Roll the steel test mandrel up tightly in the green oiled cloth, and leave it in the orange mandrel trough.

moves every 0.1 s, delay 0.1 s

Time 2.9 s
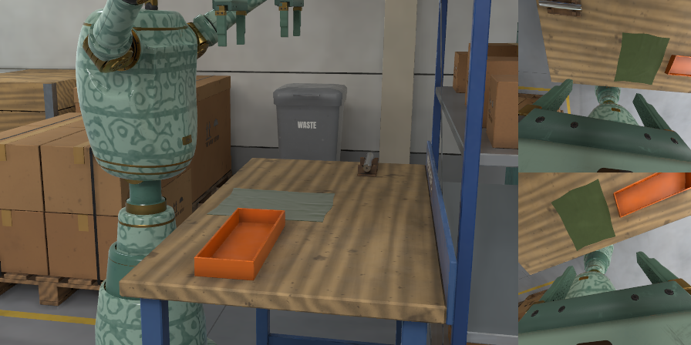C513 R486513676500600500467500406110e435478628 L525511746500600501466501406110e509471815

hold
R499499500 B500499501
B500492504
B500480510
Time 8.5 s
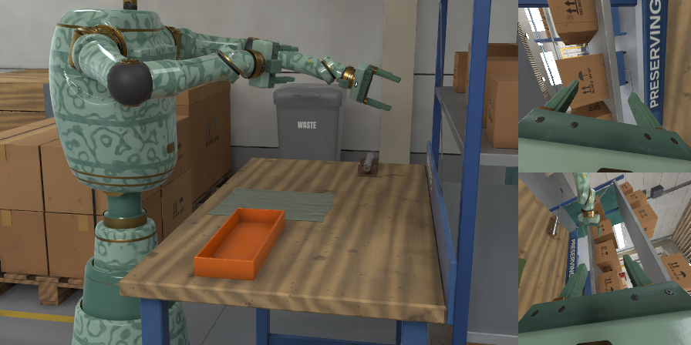C513 R526531677574512566523403493065e438528585 L604560756587540471472588539090e497523811

R492560481499513534500 L479559546502480528500
R485561481498513533495 L473556546503480528496
R477561479496513533500 L466552545505481528500
R470561478494513534497 L461547543506482528500
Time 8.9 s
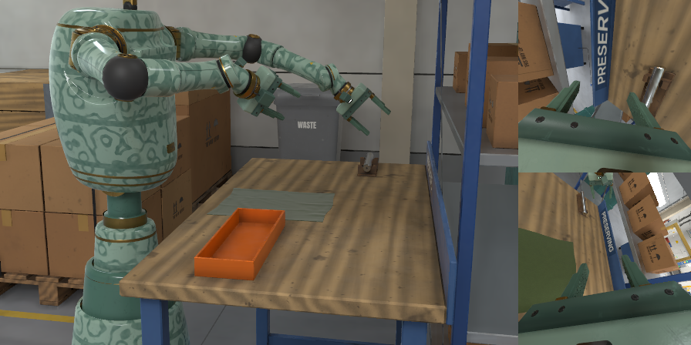C513 R520557668570550552564425486060e436526583 L594584776568573497430566527086e496522813

R463558477492512534500 L464536535506485523500
R457555475490511533497 L472524525504489517500
R450549473487510532500 L484512513502494510500
R445543471485509532500
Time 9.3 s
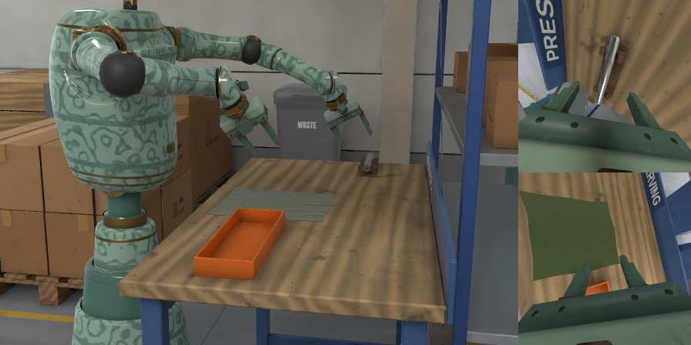C513 R502581658544584532590461481054e435524583 L582596787547588511412544518086e496523813

R442536468483507531500
R442529466482505529496
R451519470483502523500 L500499500
R464511478487501516500
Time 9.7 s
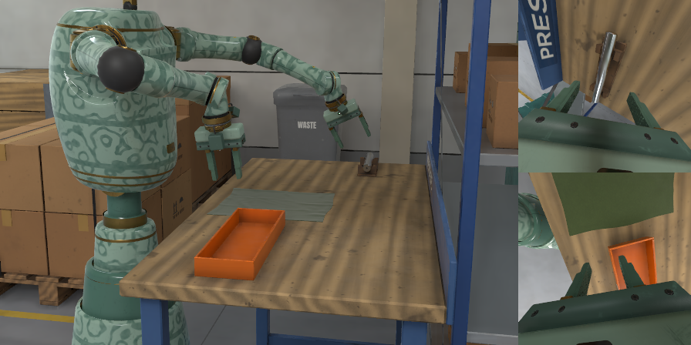C513 R479594644508599507597494478050e435521582 L582596787546588511412544518086e496523813

R481505488492500509500
hold
hold
hold
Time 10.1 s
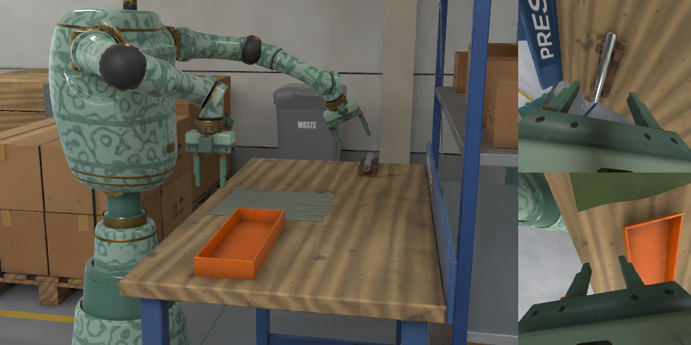C513 R474595641500600500598500479050e436521583 L582596787546588511412544518086e496523813

R500499500
hold
L497498497499500503500
L493496493497501508500
L491494489494503513500
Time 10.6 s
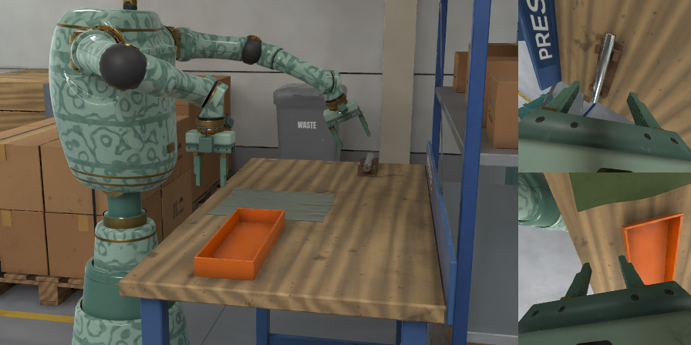C513 R474595641500600500598500479050e436520583 L581595786541590510410540518086e496523812

L489494487493503515500
L489494487493503515500
L489494488494502514500
L492495491495502510500
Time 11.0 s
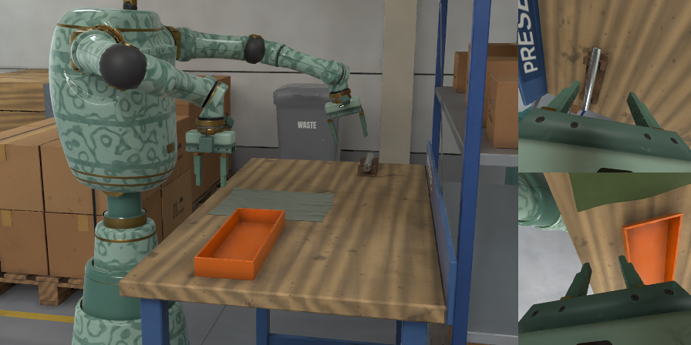C513 R475595641500600500598500479050e436520583 L577593781521598499404521519086e499522808

L496497495497501505500
hold
hold
hold
B503505500
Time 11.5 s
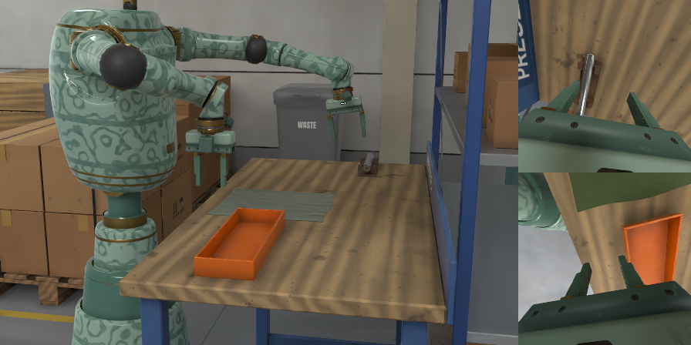C513 R475595641500600500598500479050e436520583 L576592779517598496403517519086e500522806

B509514500
B515522500
B519528500
B521530499
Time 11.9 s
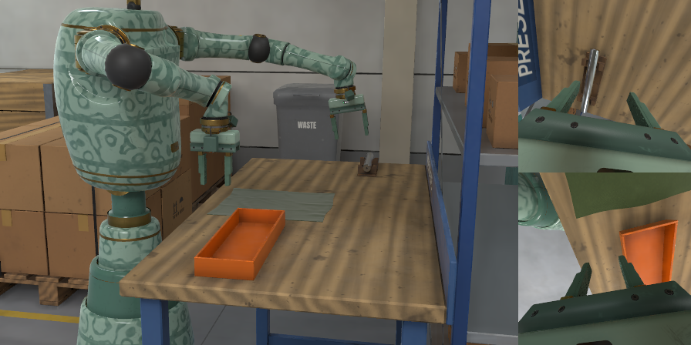C513 R480595646500600500598500479050e443520590 L581592785517598496403518519086e507522813

B519528499
B515522500
B509513500
hold
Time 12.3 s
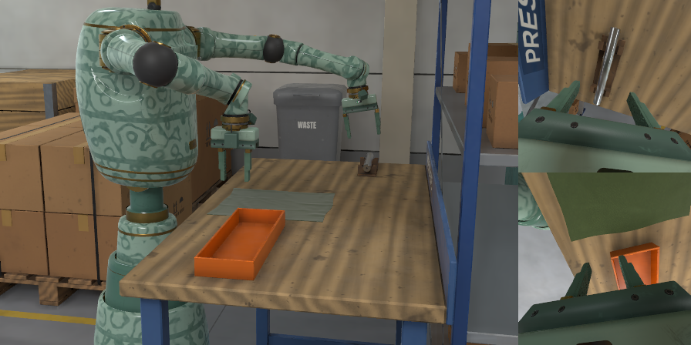C513 R490595656500600500598500479050e451520598 L591592794517598496403517519086e515522821

hold
hold
hold
hold
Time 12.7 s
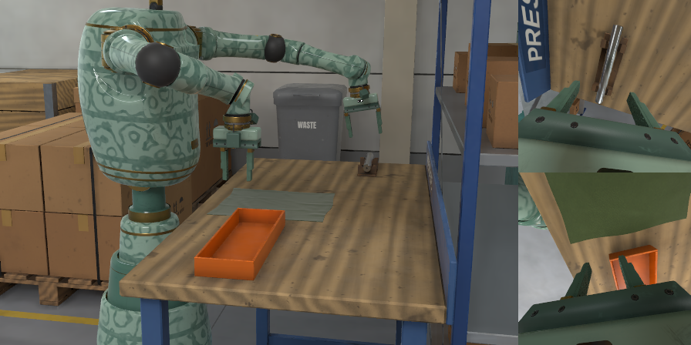C513 R490595655500600500598500478050e451520597 L591592793517598496403518519086e515522821

hold
hold
L501510500500500500489
L503522502500500500475
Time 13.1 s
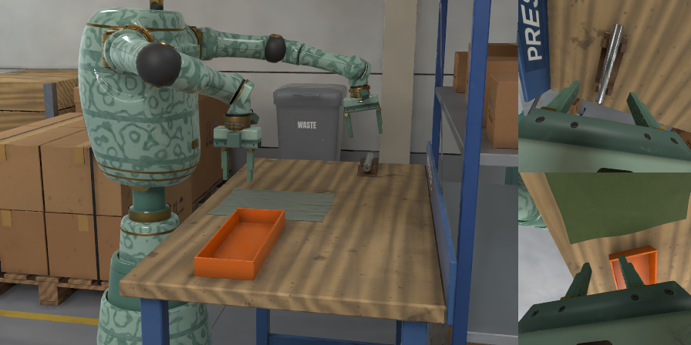C513 R490595656500600500598500478050e451520598 L591592794517598496403517519086e515522821

L505532502
L506535503
L505532501
L504526500
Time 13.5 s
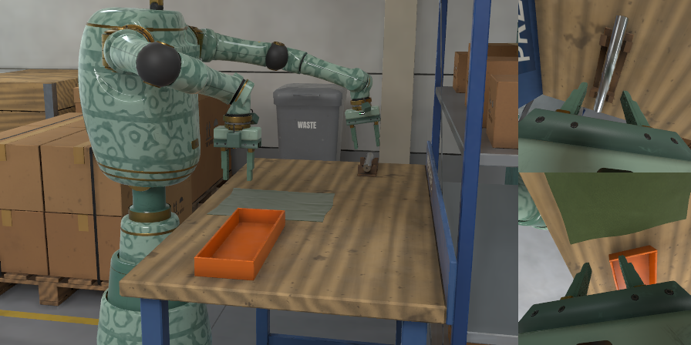C513 R490595656500600500598500478050e451520597 L594606795517599496403517519061e517532813

L503522500
L502519500
L502512500
hold
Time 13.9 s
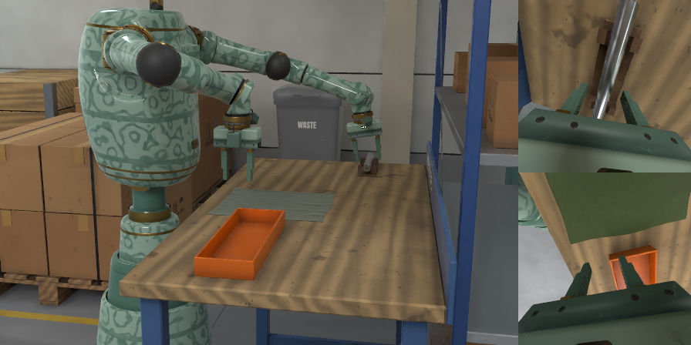C513 R490595656500600500598500478050e451520597 L595615794517598496403517519061e518538807

hold
L499499500501500500500
hold
L500499500
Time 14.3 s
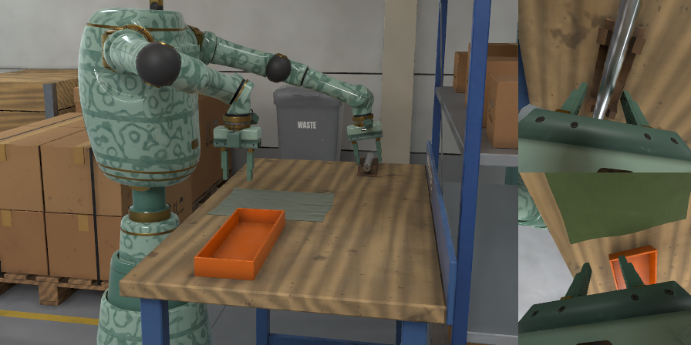C513 R490595656500600500598500478050e451520597 L595616794517598497403517519061e518538806

hold
hold
hold
hold
L498499495500500500488
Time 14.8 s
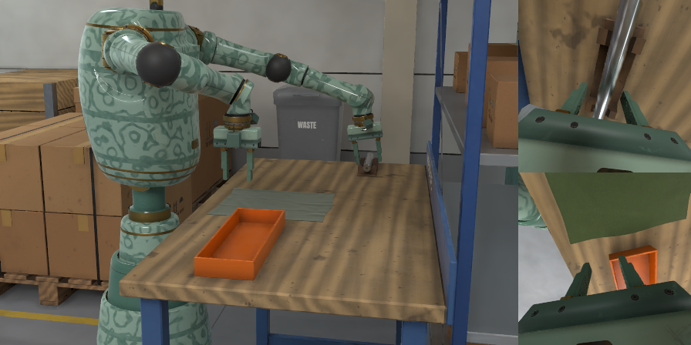C513 R490595656500600500598500478050e451520597 L596615794517598497403517519061e518538806

L498499490500500500479
L498500489
L498500490
L498500494
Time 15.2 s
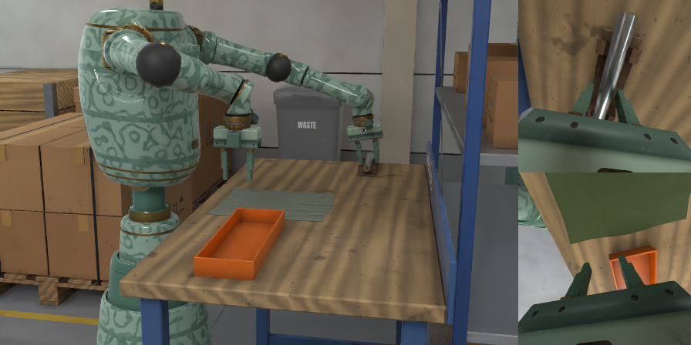C513 R490595656500600500598500478050e451520597 L595616790517599497403517519040e518537806

L499499498
hold
L500499500500500500460
hold
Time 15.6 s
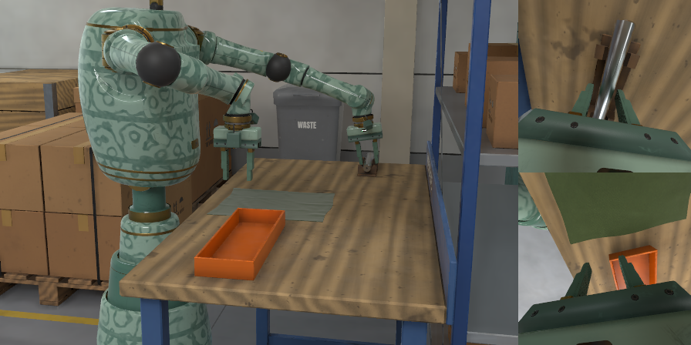C513 R490595656500600500598500478050e451520597 L595615790517599497403517519034e518537806

hold
hold
L499497500
L499485500
L498471497e499479517
